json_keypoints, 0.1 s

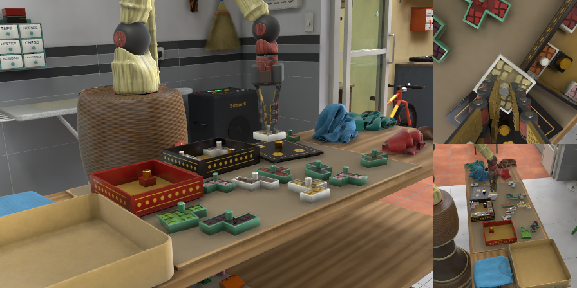R 555 -31 134, 1 1 -100, -98 -20 -1, 13. Base. Camera 1042 -1245 398, -47 85 -24, 88 47 -4
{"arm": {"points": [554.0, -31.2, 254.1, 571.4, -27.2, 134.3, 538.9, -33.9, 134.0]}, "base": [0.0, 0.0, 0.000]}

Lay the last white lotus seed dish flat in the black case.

{"arm": {"points": [488.2, -48.9, 254.8, 497.1, -46.7, 134.7, 477.2, -51.4, 134.8]}}
